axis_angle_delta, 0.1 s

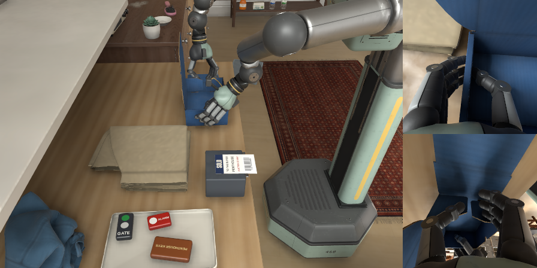R 597 -86 52, -8 24 -97, -96 -29 1, 26, tips 0 -19 141, 23 25 145, 0 26 145, -23 31 146. L 601 158 35, 70 10 -71, 7 -99 -8, 4, tips 0 10 143, 23 -12 146, 0 -11 146, -23 -11 146. Base. Camera 601 1086 721, 0 -77 -64, -100 1 -1

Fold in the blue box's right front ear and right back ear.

right position: 0.1 2.6 0.0; rotation: -0.97 -0.11 -0.24 4.1; gripper: 3.0; thumb: 0.0 -0.7 0.2; index: 0.0 0.2 0.1; middle: 0.0 0.2 0.1; ring: 0.0 -0.1 0.0
left position: -0.1 -0.1 -0.3; rotation: -0.05 0.92 -0.39 0.3; gripper: 0.0; thumb: 0.0 -1.9 -1.1; index: 0.0 1.3 -0.5; middle: 0.0 1.3 -0.6; ring: 0.0 1.1 -0.5
base: 0.0 0.0 0.0
